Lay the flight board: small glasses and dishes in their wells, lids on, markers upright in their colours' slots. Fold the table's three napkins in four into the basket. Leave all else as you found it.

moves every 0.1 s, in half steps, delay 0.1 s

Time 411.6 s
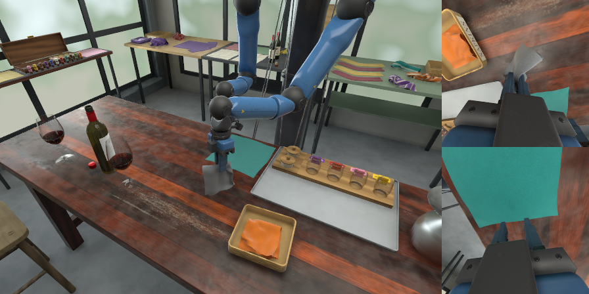C536 R506662498500600500448500415038e537617571 L502645418499599488447510584011e570600466

L509488441488528501500
L509488441487528499500
L508488440487528499500
L511490440487528499500
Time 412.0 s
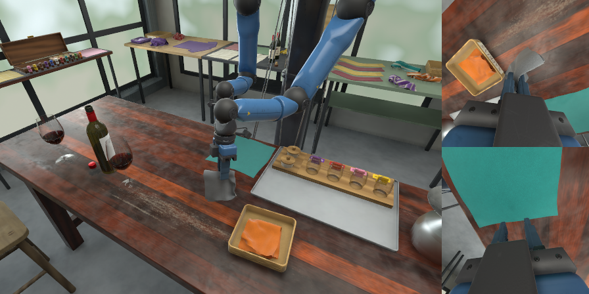C536 R506662498500600500448500415038e537617571 L504643404495598480467517593010e571599462

L512492442487528499500
L512492442487528499500
L512492442488526501500
L514492442488526501500
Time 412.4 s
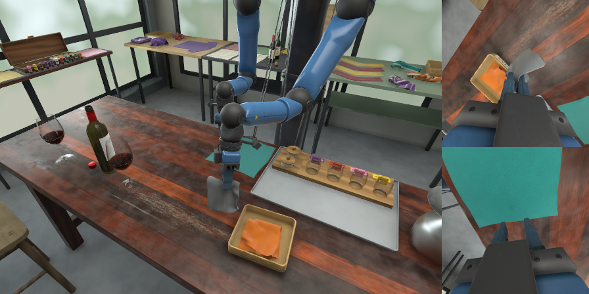C536 R506662498500600500448500415038e537617571 L506641391490596472488526596010e573598458

L516494444489526498500
L519496441490522497500
L521498440490518497500
L523500441490516497500
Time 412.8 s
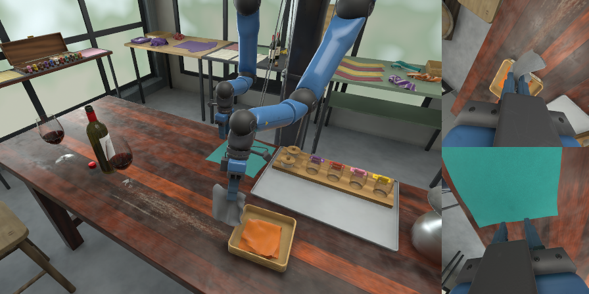C536 R506662498500600500448500415038e537617571 L510640378486593467505534594009e575596453

L525500439490514497495
L526502441490514497500
L527504443492516496500
L529504441491516494500
